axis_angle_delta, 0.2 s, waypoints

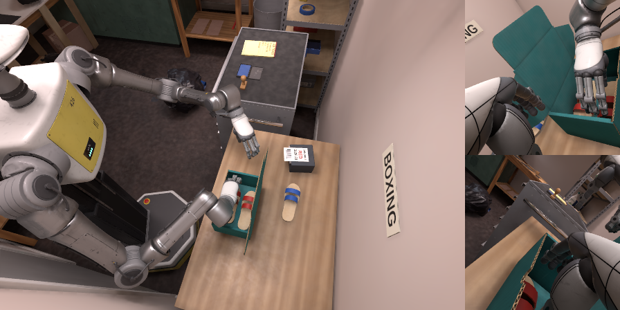R 571 -107 80, 13 18 -97, 30 93 21, 95, tips 10 -5 134, 25 107 135, 7 106 135, -12 107 132. L 651 45 203, 7 -16 -98, -41 90 -17, 88, tips 10 1 134, 25 -103 136, 7 -103 135, -11 -104 131. Base. Camera 588 -522 1083, 1 52 -85, 99 -11 -6

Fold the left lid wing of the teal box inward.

right position: 0.4 -0.5 4.2; rotation: 0.03 0.11 -0.99 0.5; thumb: 0.0 0.0 0.0; index: 0.0 0.0 0.0; middle: 0.0 0.0 0.0; ring: 0.0 0.0 0.0
left position: 0.0 0.0 0.0; gripper: 8.9; thumb: 0.0 0.0 0.0; index: 0.0 0.0 0.0; middle: 0.0 0.0 0.0; ring: 0.0 0.0 0.0
base: 0.0 0.0 0.0
